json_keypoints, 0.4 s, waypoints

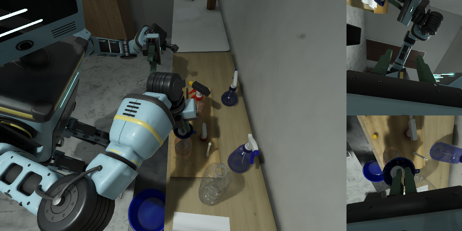R 577 -103 196, 26 0 -97, 97 0 26, 5. L 452 108 295, 0 -100 0, 1 0 100, 52. Base. Camera 571 -426 720, -6 58 -81, 100 3 -5
{"right": {"points": [546.0, -102.5, 312.2, 564.4, -103.0, 192.9, 589.0, -103.0, 199.4]}, "left": {"points": [452.4, 227.8, 294.7, 452.5, 107.9, 331.1, 451.8, 107.7, 258.9]}, "base": [0.0, 0.0, 0.000]}

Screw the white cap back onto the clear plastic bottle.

{"right": {"points": [546.1, -102.6, 341.7, 564.3, -103.0, 222.4, 589.2, -103.0, 228.9]}, "left": {"points": [452.4, 227.8, 294.6, 452.5, 107.9, 331.0, 451.8, 107.7, 258.9]}, "base": [-0.1, 0.2, 0.000]}
